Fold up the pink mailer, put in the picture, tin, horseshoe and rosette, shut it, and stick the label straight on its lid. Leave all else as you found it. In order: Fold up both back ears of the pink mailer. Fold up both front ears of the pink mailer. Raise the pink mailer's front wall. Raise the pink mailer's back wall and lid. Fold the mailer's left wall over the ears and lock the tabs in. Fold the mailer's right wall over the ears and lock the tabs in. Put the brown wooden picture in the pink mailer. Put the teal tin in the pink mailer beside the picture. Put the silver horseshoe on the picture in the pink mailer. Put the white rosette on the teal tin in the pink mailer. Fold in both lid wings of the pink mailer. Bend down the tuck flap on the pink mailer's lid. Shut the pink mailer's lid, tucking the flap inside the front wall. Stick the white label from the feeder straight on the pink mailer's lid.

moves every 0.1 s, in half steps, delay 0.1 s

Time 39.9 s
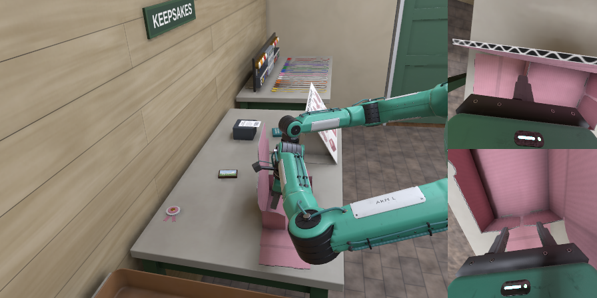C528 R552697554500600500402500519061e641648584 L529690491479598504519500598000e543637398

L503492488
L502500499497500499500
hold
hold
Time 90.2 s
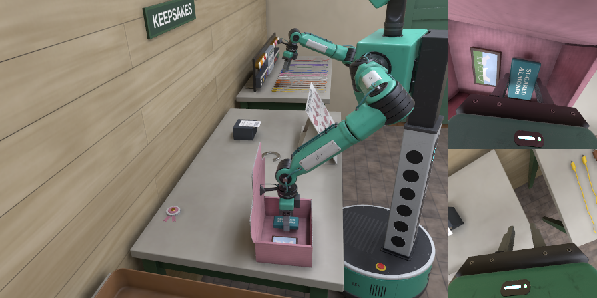C528 R580652779477596514552500586034e678637771 L541712495500600500519500598053e610596480

L503522500500498500500
L501512502
hold
hold
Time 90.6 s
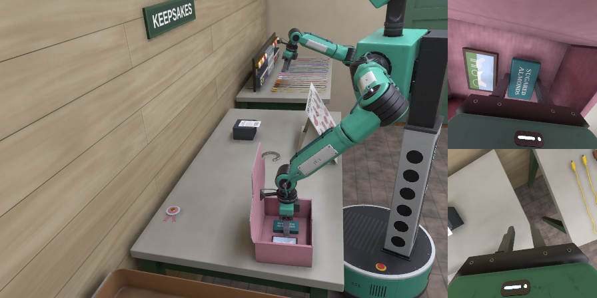C528 R580652779477596514552500586034e678637771 L541717495500600500518500598053e607597481

L503498500500500500514
hold
hold
L502498499
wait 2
L503486500
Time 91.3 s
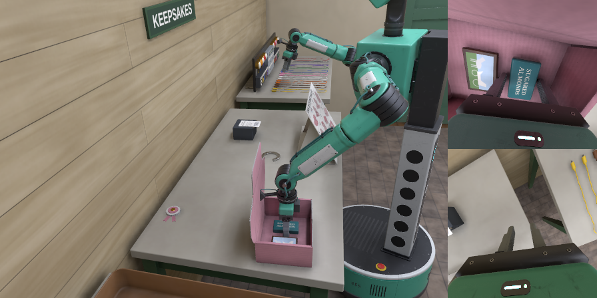C528 R580652779477596514552500586034e678637771 L541717494500600500518500598067e606597481

L503466500
L503442500
L503420500e545480494
L505408504e553482494
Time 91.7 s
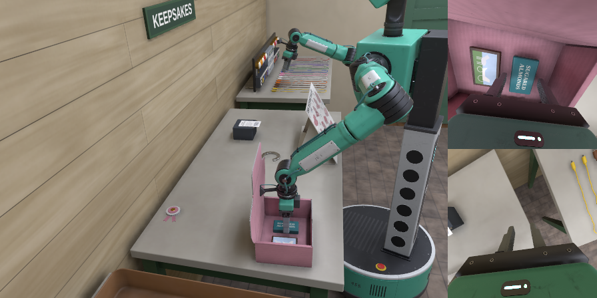C528 R580652779477596514552500586034e678637771 L541710495500600500518500598067e610595480

L507406513
L516418535500492500500
L528440569500478500500
L538458596500470500500e518480501
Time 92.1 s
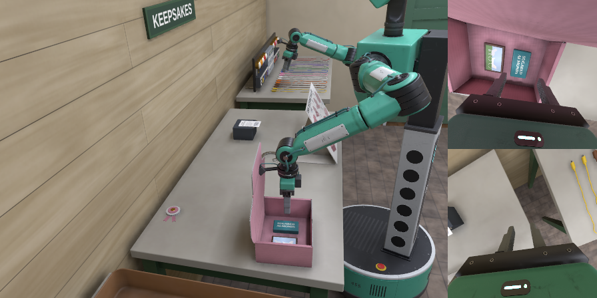C528 R580652779477596514552500586034e678637771 L542693497500600500517500598067e621589480

L541470608500468500500e506492501
L535482613500466500500e487500499
L523494617500464500500e460510499
L509502622503464500500
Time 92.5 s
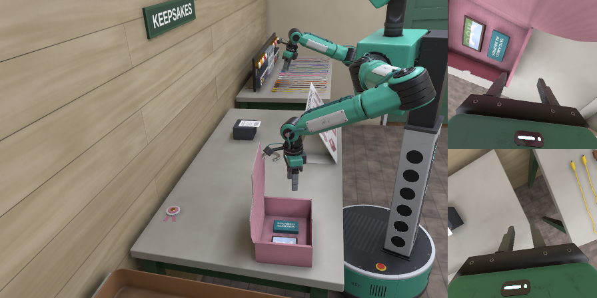C528 R580652779477596514552500586034e678637771 L550684521500600499492501600067e622587480

L498508620503464500500
L491512620502464499500
L488514620500464500500
L488516620500464500500
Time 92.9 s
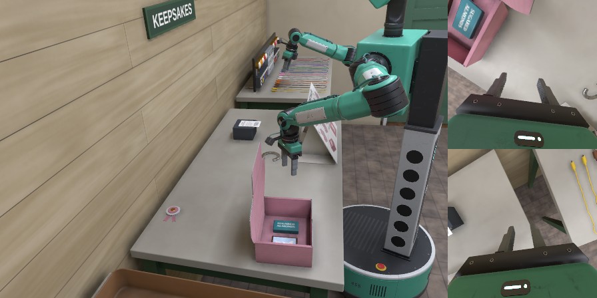C528 R580652779477596514552500586034e678637771 L550686548500600500465500594067e604592482

L489518617501466502500
L488518620501468502500
L487518618503468500500
L489520617503466500500
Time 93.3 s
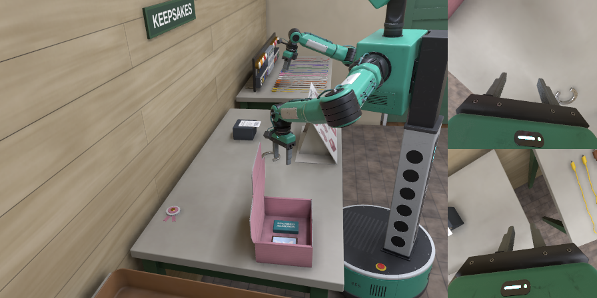C528 R580652779477596514552500586034e678637771 L547690574500600499442501582067e576603493

L490522619500466500500
L489522617500468500500e401540602
L489522617501468502500
L491520613501468502500
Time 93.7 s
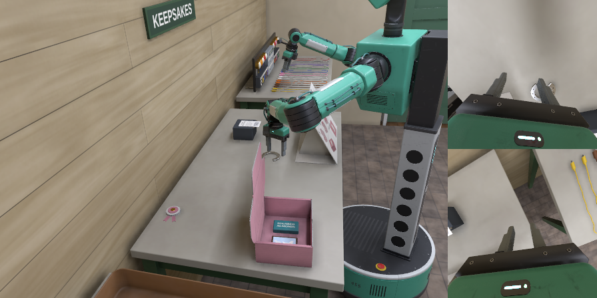C528 R580652779477596514552500586034e678637771 L544696601501600499424501564067e553613513

L493520606501470502500
L493516589501474502500
L495512568503482500500
L497506544503488500500
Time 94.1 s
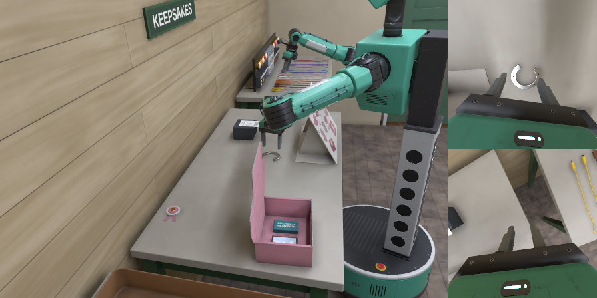C528 R580652779477596514552500586034e678637771 L541701624500600499411500546067e540621534

L499502518
hold
hold
hold
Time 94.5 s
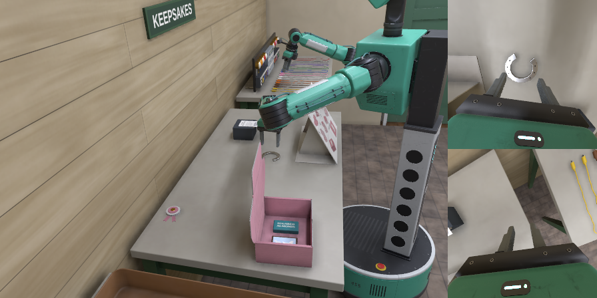C528 R580652779476596514552500586034e679637771 L540702630500600500409500541067e538623540

hold
hold
L502498496
hold
hold
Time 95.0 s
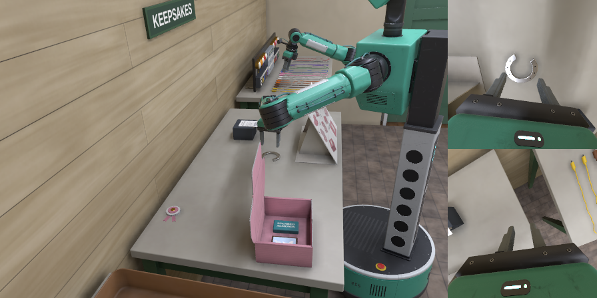C528 R580652779477596514552500586034e679637771 L540702630500600500409500541067e538623539

hold
L503526498500504500540
L506552498500508500540
L506560498500508500535e497520517
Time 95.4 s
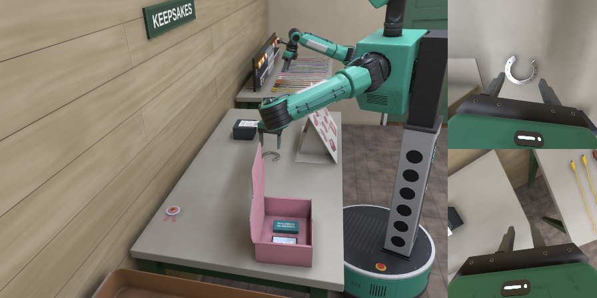C528 R580652779476596514552500586034e678637771 L541706629500600500410500543086e538624539

L503554498
L502544499
L502534499
L502520499
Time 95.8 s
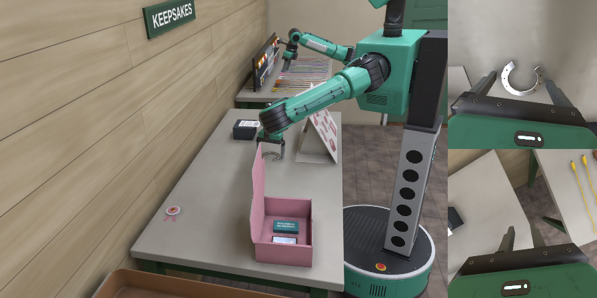C528 R580652779477596514552500586034e678637771 L541717629500600500411500545110e538628542

hold
hold
hold
L502502499501500502474
L502498499
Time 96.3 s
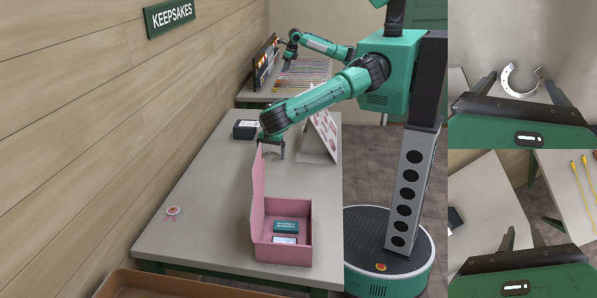C528 R580652779476596514552500586034e678637771 L541718629500600500411500545110e538629542

hold
hold
hold
hold
hold
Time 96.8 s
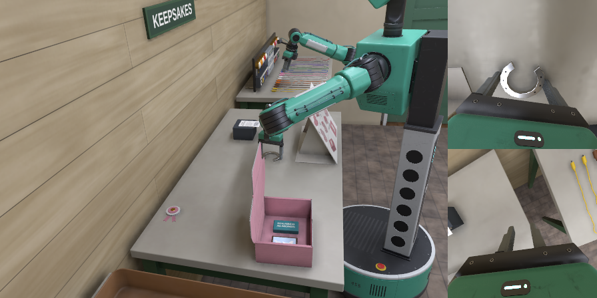C528 R580652779477596514552500586034e678637771 L541718629500600500411500545093e538629542

L500494500
L500476500
L503452500
L504432499
L502426499e496468495
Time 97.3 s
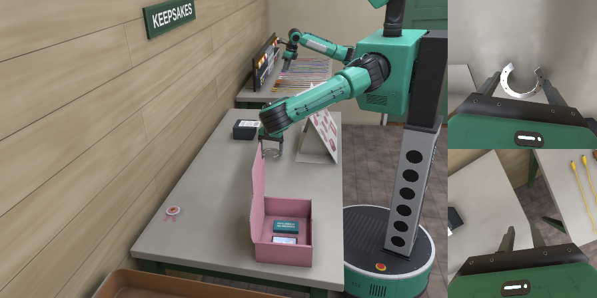C528 R580652779477596514552500586034e678637771 L541711629500600500411500545093e538627541

L502450499
L502482499
hold
hold
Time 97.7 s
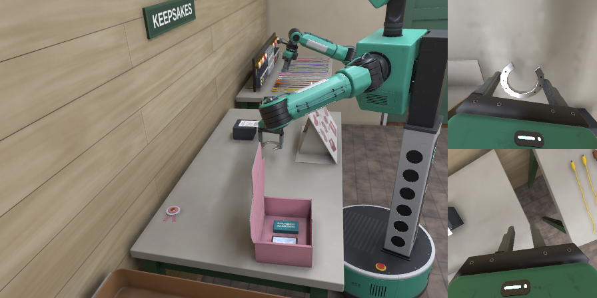C528 R580652779477596514552500586034e679637771 L541703629500600500411500545093e538622539

L506492471500498500500
L513484436
L516476407500496500500
L519472390500494500500
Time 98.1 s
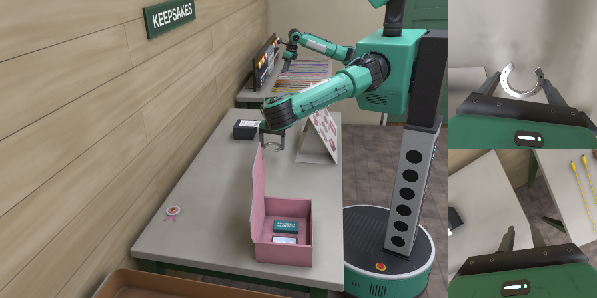C528 R580652779477596514552500586034e679637771 L543701620500600500410500544093e541621532

L520472382500494500500
L521470379499494498500
L522470378499494498500
L522470378498494501500
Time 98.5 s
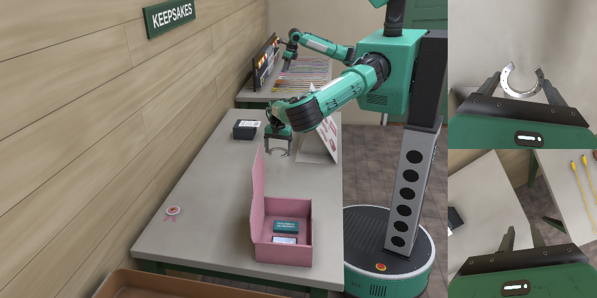C528 R580652779477596514552500586034e679637771 L547695594500600501408500540093e557612509

L524470376498492501500
L525472378499492498500e622452426
L525472381499492498500e627460440
L524472379500492500500
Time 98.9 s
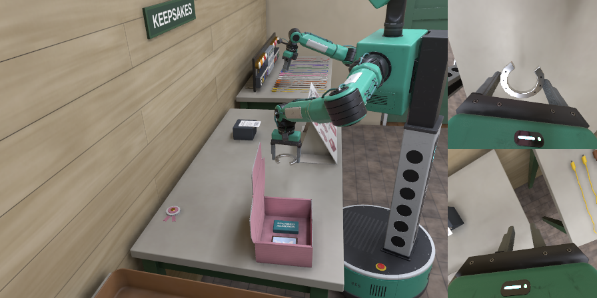C528 R580652779477596514552500586034e678637771 L551689567500600500406500535093e583600489

L522472378500492500500
L522474378500492500500
L520476377500492500500e619464487
L517480377497494500500e602472495
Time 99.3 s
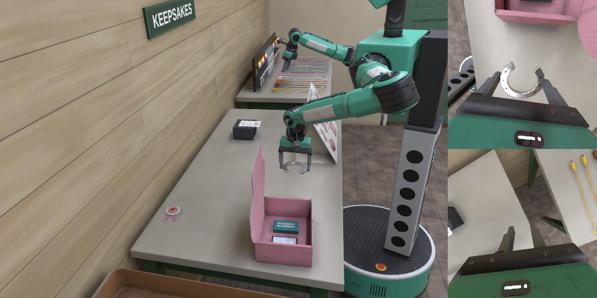C528 R580652779477596514552500586034e678637771 L556684543500600501404500530093e613589481

L514484376497496500500e587476501
L511488376500496500500e575480505
L497494376500494500500e550492504
L477502380498494501500e513504501
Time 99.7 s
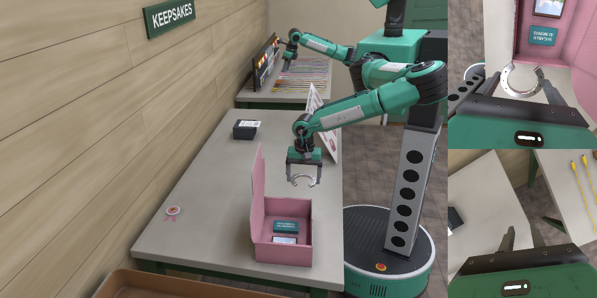C528 R580652779477596514552500586034e678637771 L558680515500600501403500526093e635583481

L456514388497494500500e481520494
L438522397500496500500
L431526404500496500500
L435526411498496501500
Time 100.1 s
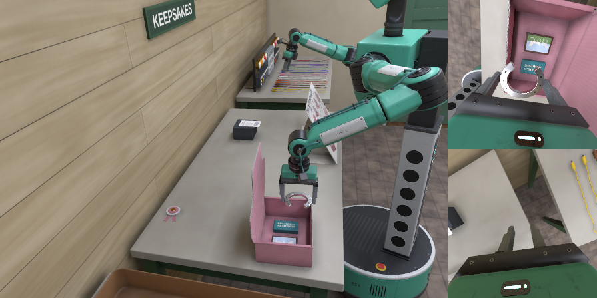C528 R580652779477596514552500586034e678637771 L548684487500600501402500521093e633587480

L448518429498496501500
L462512448e460522499
L480506475e477518499
L494500495
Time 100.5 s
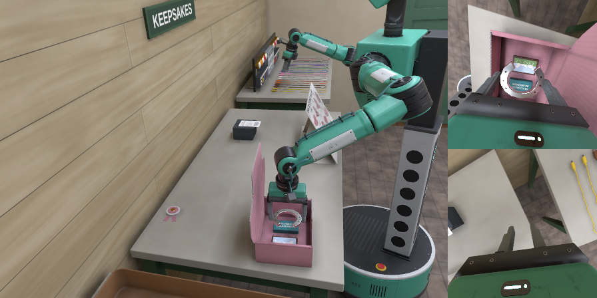C528 R580652779477596514552500586034e678637771 L537689472500600501402500519093e621592479

hold
hold
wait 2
L502496503
hold
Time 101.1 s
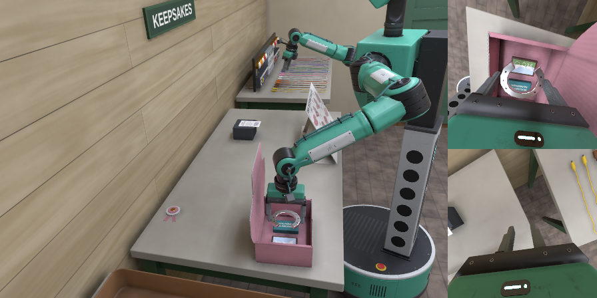C528 R580652779477596514552500586034e678637771 L537689472500600500402500519093e621593479

L504496502
hold
hold
L503528500
L503560500
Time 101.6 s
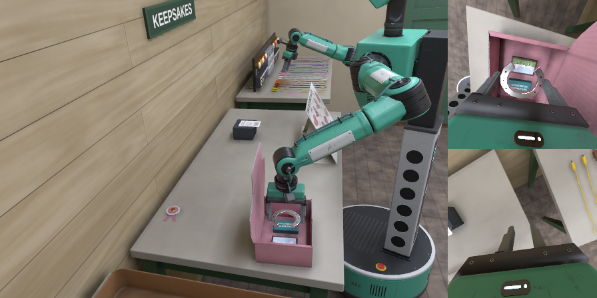C528 R580652779477596514552500586034e678637771 L537689473500600500402500519093e621593479

L500574503
L500576500
L503564500
L503546500e480520502
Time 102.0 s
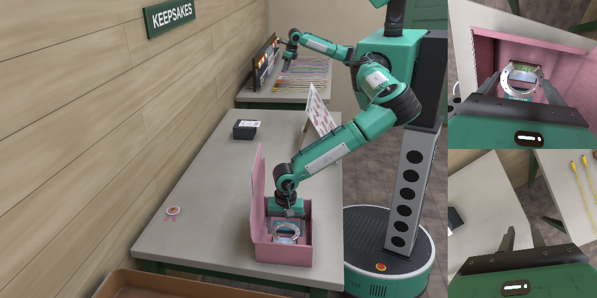C528 R580652779477596514552500586034e678637771 L537705473500600500402500519093e614598479

L503534500e484520502
L503526500
L501514502
L503504500
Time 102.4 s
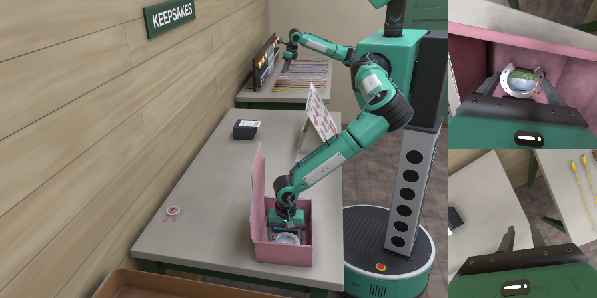C528 R580652779477596514552500586034e678637771 L537714473500600500402500519093e610601480

hold
hold
L503506500500500500514
hold
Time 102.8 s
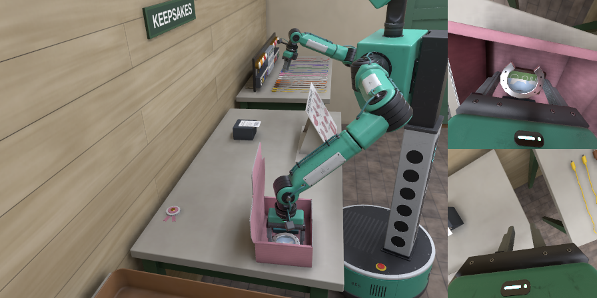C528 R580652779477596514552500586034e678637771 L537714473500600500402500519093e610601480

hold
hold
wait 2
L503500500
L503480500
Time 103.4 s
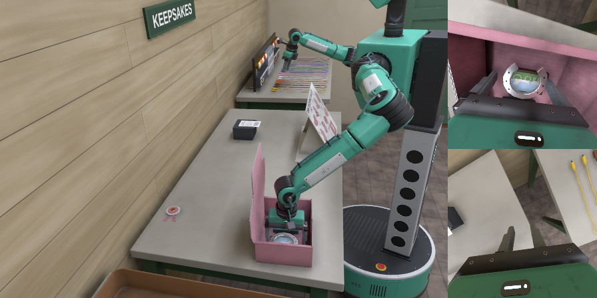C528 R580652779476596514552500586034e678637771 L537714473499600500402499519106e610602480

L503456500
L503428500
L504412502
L509404509e538472497
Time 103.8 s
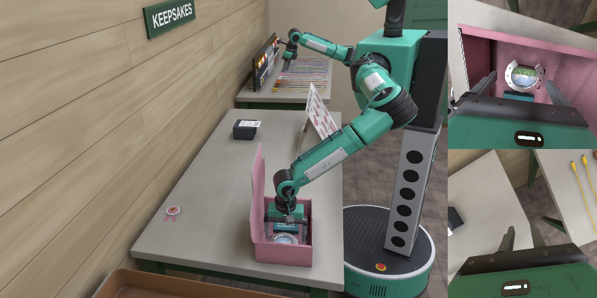C528 R580652779477596514552500586034e678637771 L536706473500600500402500519107e614598479

L513404518500502500500e546470499
L524408540496510501500e550464501
L532410561494518502500
L538412573492520503500
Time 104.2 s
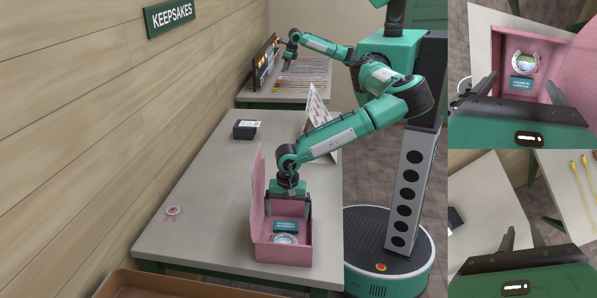C528 R580652779477596514552500586034e678637771 L539685477499600499402500522107e624591479

L543416580492520503500
L543418580494522502500e551466510
L542416581494522502500e543472511
L530420582494520502500e524474510
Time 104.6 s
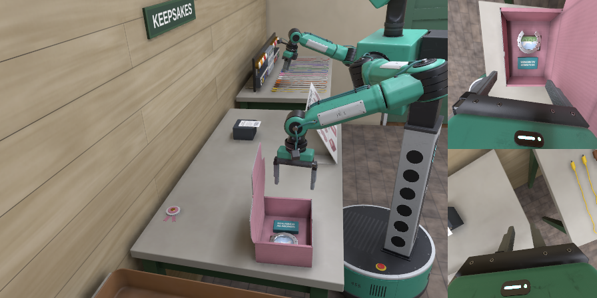C528 R580652779477596514552500586034e678637771 L548666494496600493407499537107e636581481

L512424588492518503500e499478506
L473440586492512503500e452490498
L439454586492508503500e403500496
L419466583494504505500e383508499
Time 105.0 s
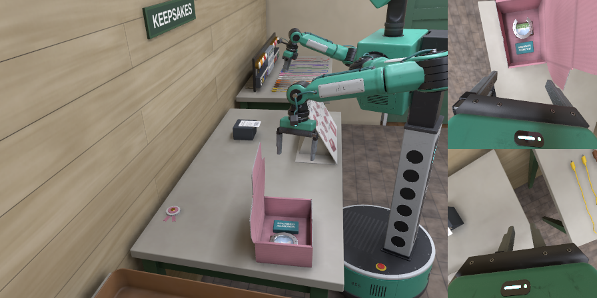C528 R580652779476596514552500586034e678637771 L549650513493599487413500549107e635577482

L413468581492504506500e370518505
L411472575492504506500e368528512
L409482569492504506500e369536521
L401502554494504505500e374548527
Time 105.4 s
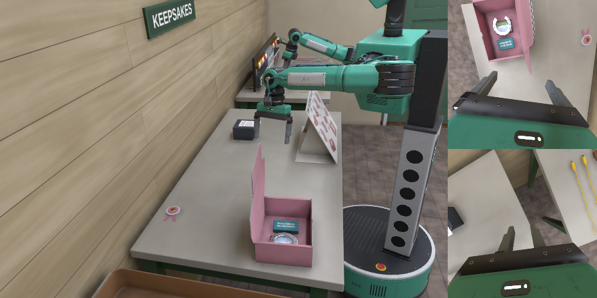C528 R580652779477596514552500586034e678637771 L529643531489598481414500552107e608580483

L393520543495504506500e381556534
L389530534495504506500e389560541
L390534528492504506500e395568546
L390534528493506507500e403574550
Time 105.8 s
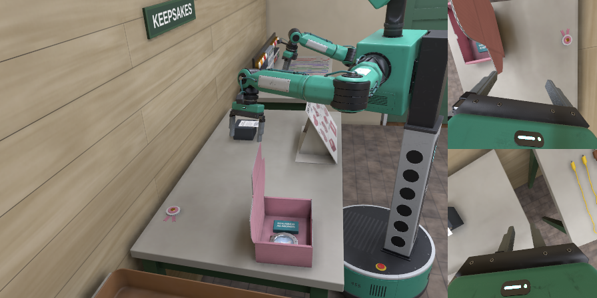C528 R580652779477596514552500586034e678637771 L506647541486596477416500554107e582592490

L390534528493506507500
L392540521493506507500
L395550512493508507500
L406564494495514506500
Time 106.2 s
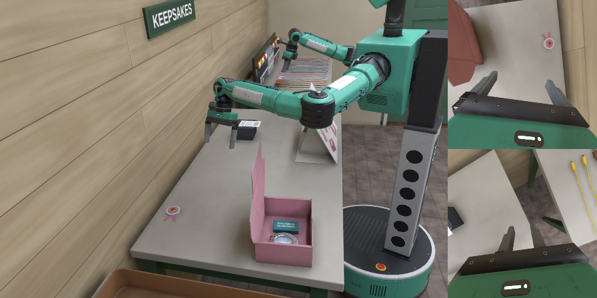C528 R580652779477596514552500586034e678637771 L481656547481595473418500557107e563607502

L416576477495520506500
L423582465493522507500
L424582464493522507500
L423586462495522506500
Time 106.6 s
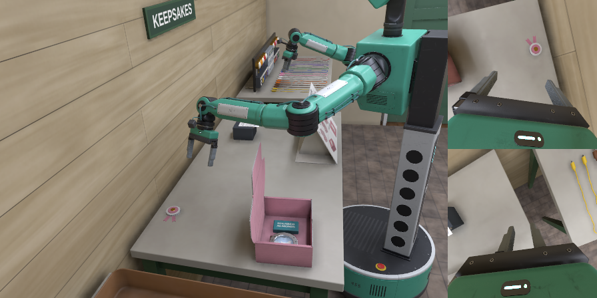C528 R580652779477596514552500586034e678637771 L461673544475593472426500567107e555617511

L423584462495522506500
L430580464495520506500
L434572467495518506500
L447556472495516506500
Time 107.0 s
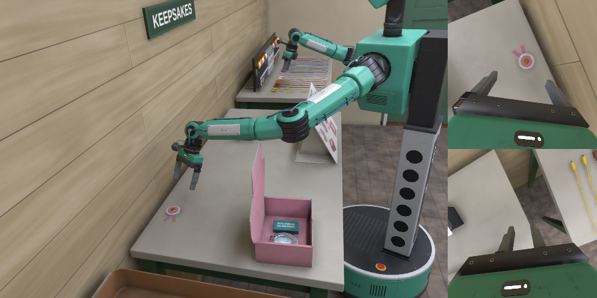C528 R580652779477596514552500586034e679637771 L444692536468591474437500578107e549627521

L462538478496512505500
L481516487498506504500
L495500494498502504500
hold
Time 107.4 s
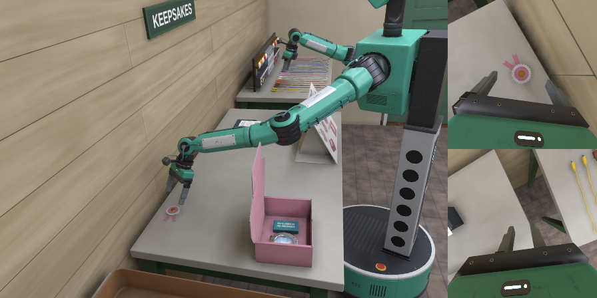C528 R580652779477596514552500586034e679637771 L435702532464590475443500582107e545633530

hold
hold
hold
hold
L504494499
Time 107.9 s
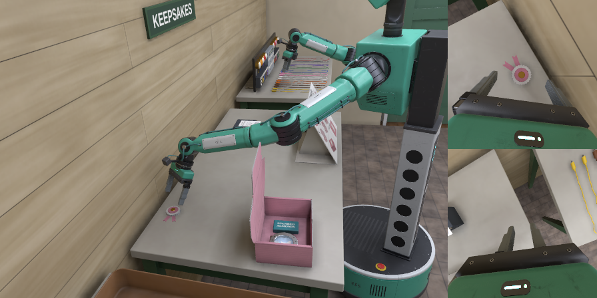C528 R580652779477596514552500586034e679637771 L435702532463589474444500583107e546632529

hold
hold
hold
L496522498500502500479
L491546494
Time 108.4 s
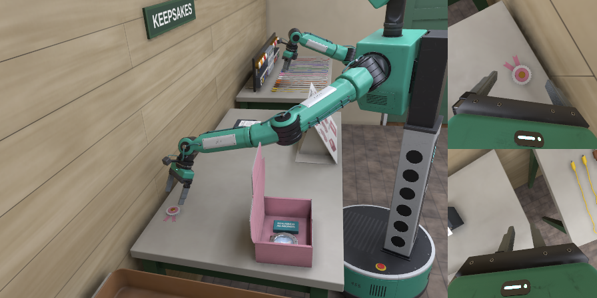C528 R580652779477596514552500586034e679637771 L435702532462589474444500583107e546632529

L494554495500502500500
L498546497
L502538499
L503530500
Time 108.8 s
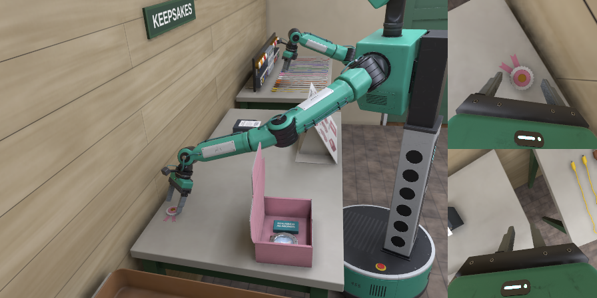C528 R580652779477596514552500586034e678637771 L433713530462589475445500583086e544638536

L504516499
L504502502
hold
hold
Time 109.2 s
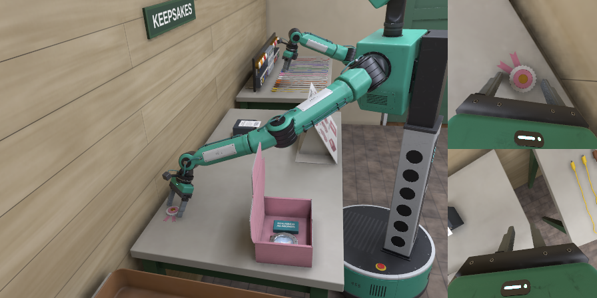C528 R580652779476596514552500586034e679637771 L433717530462589475445500583085e543640539

L504500502500500500464
L504496502
Le495494506
hold
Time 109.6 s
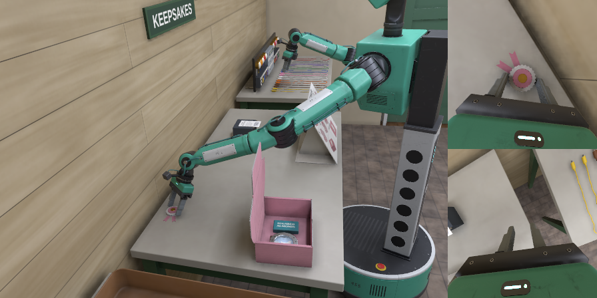C528 R580652779477596514552500586034e678637771 L433717531462589475445500583058e543640539

hold
hold
hold
L503492500
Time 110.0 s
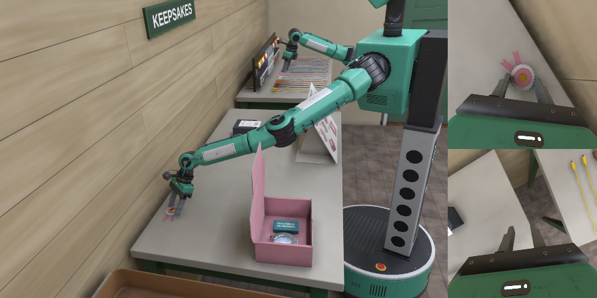C528 R580652779477596514552500586034e679637771 L433717530462589475445500583053e543639539

L506474501
L507450503
L510430503
L511424505
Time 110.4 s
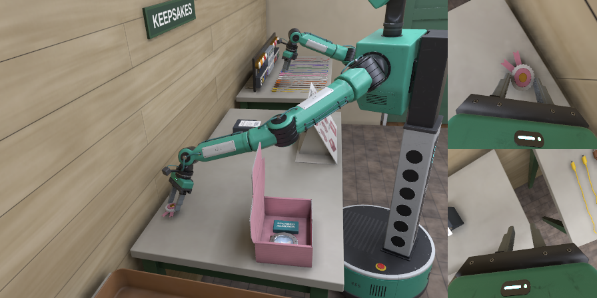C528 R580652779477596514552500586034e679637771 L434710531462589475445500583051e544636535

L507450503
hold
hold
L503498500
